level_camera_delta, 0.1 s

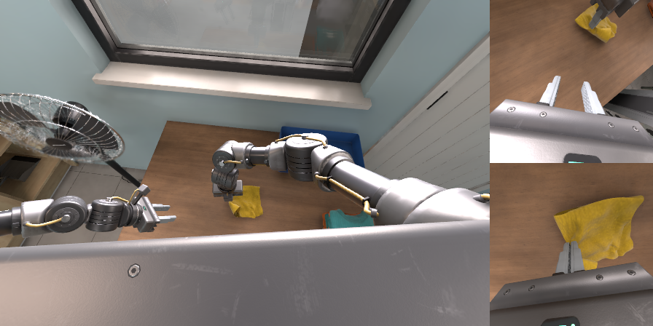R -63 798 272, 0 100 0, 100 0 5, 2. L -272 708 181, 51 83 23, 62 -16 -77, 41. Base. Camera 854, 0 88 48, 100 0 0

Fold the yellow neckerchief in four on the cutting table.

R493506499500500500499 L500500500
